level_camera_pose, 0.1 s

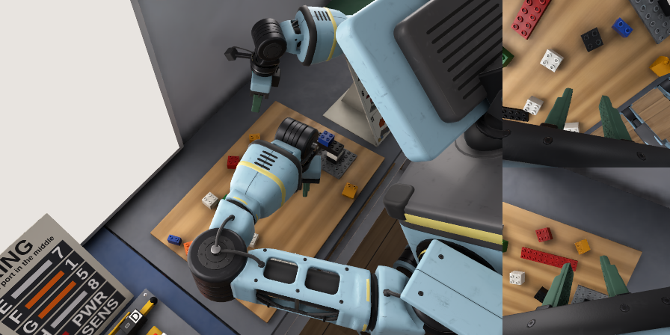R -35 853 780, -18 98 2, 9 0 100, 41. L 53 905 529, 1 100 0, 100 -1 -8, 41. Base. Camera 1741, -5 83 55, 100 6 0
R491713445482598502509500600041 L513726382501600500600499492041 B500500500

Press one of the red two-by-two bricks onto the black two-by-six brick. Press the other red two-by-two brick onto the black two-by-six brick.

R484716435478598502509500600041 L507729371501600499600499505041
